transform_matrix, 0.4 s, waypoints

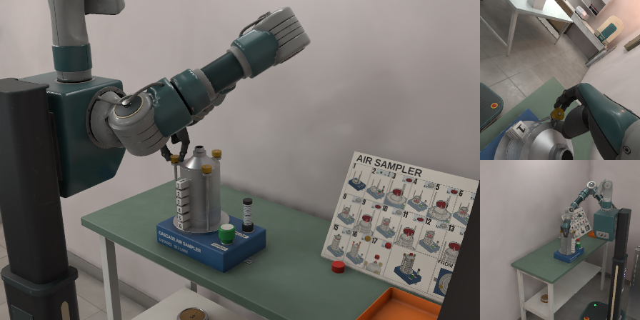R 388 24 257, 0 1 -100, -13 99 1, 20, tips 14 30 124, 24 64 125, 6 66 125, -10 43 56, -22 42 51. Base. Camera -692 -896 772, 78 51 -35, 55 -84 -1
matrix: -0.991 -0.134 0.005 0.388 -0.134 0.991 0.007 0.024 -0.006 0.006 -1.000 0.257; gripper: 0.020; thumb: 0.014 0.030 0.124; index: 0.024 0.064 0.125; middle: 0.006 0.066 0.125; ring: -0.010 0.043 0.056; little: -0.022 0.042 0.051
base: 0.000 0.000 0.000

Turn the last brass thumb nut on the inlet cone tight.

matrix: -0.988 -0.156 0.010 0.388 -0.156 0.988 0.001 0.024 -0.010 -0.001 -1.000 0.257; gripper: 0.031; thumb: 0.014 0.022 0.124; index: 0.024 0.072 0.125; middle: 0.006 0.074 0.125; ring: -0.010 0.042 0.057; little: -0.021 0.041 0.051
